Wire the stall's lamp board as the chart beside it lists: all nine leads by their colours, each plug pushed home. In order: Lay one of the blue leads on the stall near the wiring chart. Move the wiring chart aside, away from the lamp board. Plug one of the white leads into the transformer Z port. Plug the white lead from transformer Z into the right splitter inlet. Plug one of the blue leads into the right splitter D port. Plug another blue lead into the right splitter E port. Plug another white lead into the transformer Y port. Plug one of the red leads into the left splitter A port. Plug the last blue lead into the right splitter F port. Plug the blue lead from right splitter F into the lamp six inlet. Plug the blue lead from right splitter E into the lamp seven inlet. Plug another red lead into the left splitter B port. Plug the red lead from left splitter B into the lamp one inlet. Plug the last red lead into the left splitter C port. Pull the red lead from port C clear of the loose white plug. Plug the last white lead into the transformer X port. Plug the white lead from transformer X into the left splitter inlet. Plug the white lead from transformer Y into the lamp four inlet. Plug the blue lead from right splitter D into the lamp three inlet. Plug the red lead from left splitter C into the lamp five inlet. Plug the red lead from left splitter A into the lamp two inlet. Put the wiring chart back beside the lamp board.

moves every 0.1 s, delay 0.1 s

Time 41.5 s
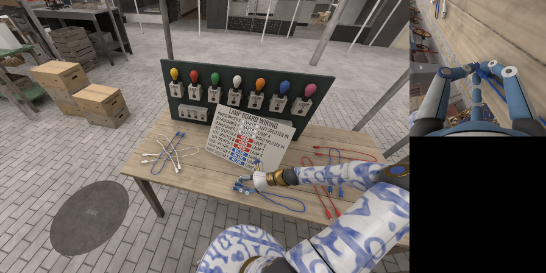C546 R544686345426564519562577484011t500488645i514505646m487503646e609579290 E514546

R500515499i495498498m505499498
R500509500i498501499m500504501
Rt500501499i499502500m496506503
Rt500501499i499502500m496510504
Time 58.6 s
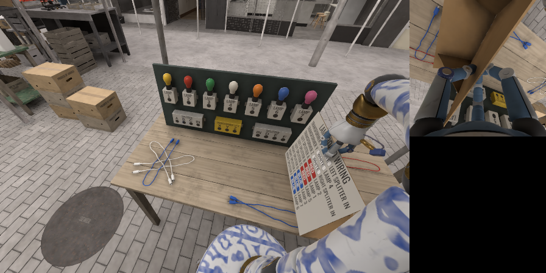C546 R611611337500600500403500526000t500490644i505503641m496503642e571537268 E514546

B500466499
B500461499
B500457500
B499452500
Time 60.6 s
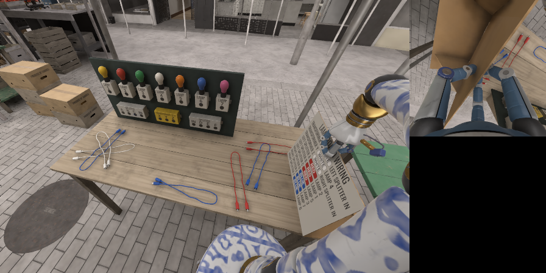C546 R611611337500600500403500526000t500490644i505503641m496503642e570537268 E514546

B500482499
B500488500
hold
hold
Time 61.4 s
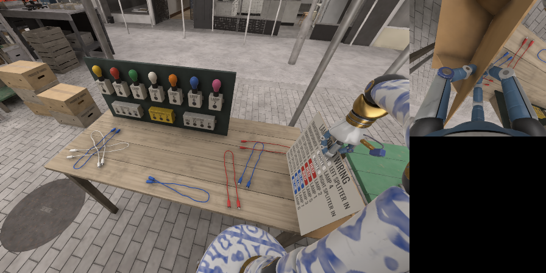C546 R611611337500600500403500526000t500490644i505503641m496503642e570537268 E514546

R490499516500499500500
R482502530499498500500
R487519525499498499500
R498536508
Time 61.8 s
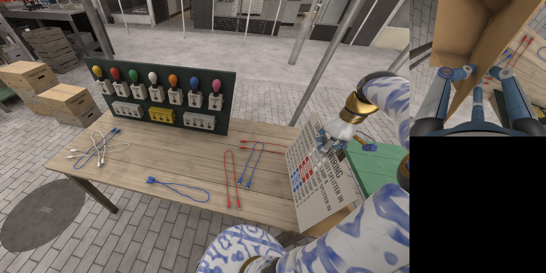C546 R607612345500600499403500524000t500490644i505503641m496503642e573540273 E514546

R504536498
R506527497501500500500
R508518498
R511514496
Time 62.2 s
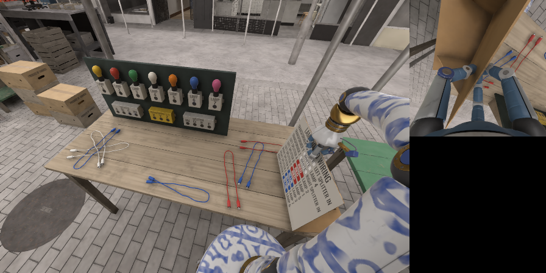C546 R609626345500600500403500524000t500490644i505503641m496503642e576541275 E514546

R519510495
R526512493
R532516491
R533519490
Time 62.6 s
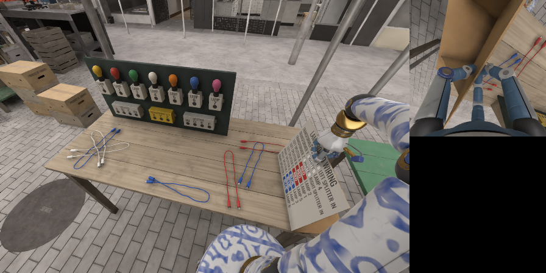C546 R619630343500600500403500524000t500490644i505503641m496504642e581544276 E514546

R529517491
R524512493t500523485
R514507496
hold
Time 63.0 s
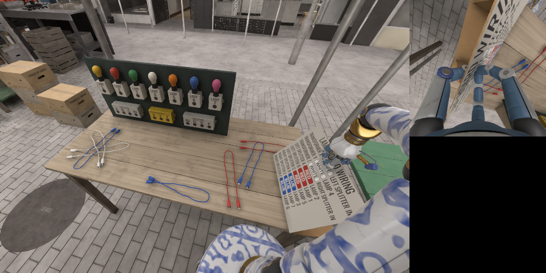C546 R629635340499600500403499523000t500488645i506503642m496504642e586547276 E514546

hold
R500500499
R500501499t500519489i482489486m518488485
Rt500507497i493496496m507496496
R500501500t500499500i500500501m499500500
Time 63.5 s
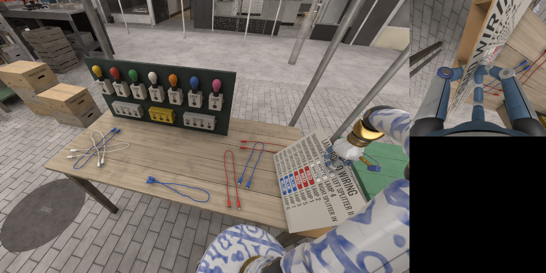C546 R629635340499600500403499524001t500488645i506504642m496505642e587547276 E514546

Ri501501500m499501500
Rt500499499m498501500
Rt500498499i501501499m499501500
R500500500500500500500t500494500i505503501m494503501
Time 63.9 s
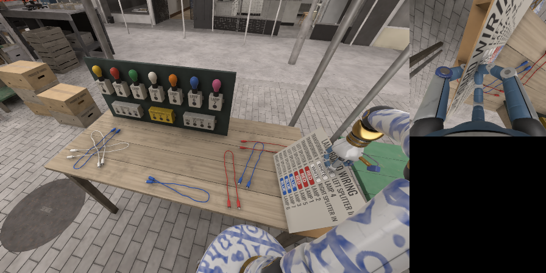C546 R629635340500600500403500524006t500485645i508505642m494506642e586547276 E514546

Rt500487501i513507503m486507503
Rt500487501i515509503m483508503
Ri512507503m486506503
Ri508504502
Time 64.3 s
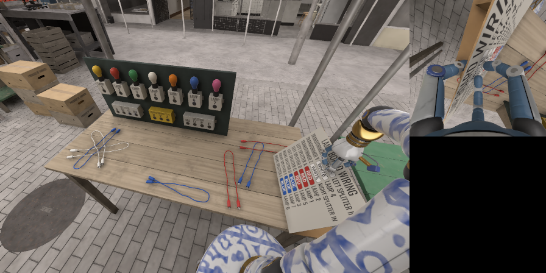C546 R629635340500600500403500524037t500472646i522513645m478513646e587547276 E514546

Rt500498501i504502501m496502501
R501498500t500502500i499499500m502499500
R505489498i496498499m504498499
R511480497t500512496i484491494m515491494
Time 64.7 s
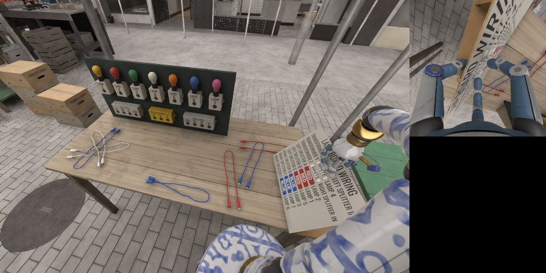C546 R630633340500600500403500524038t500472646i524513646m477514646e586547276 E514546

R514475497t500501500i499500500m500499500
R515475497t500509497i490494496m510494496
R514475497t500496502i506504503m494504503
R514475496
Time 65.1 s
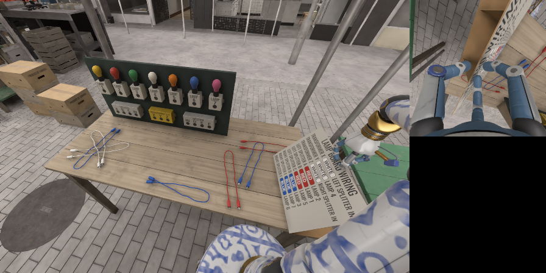C546 R636623338500600500403500524021t500479644i515509644m485509644e587547275 E514546

R515475496i507504503m493504503
R515476496
R514476497
R513477497
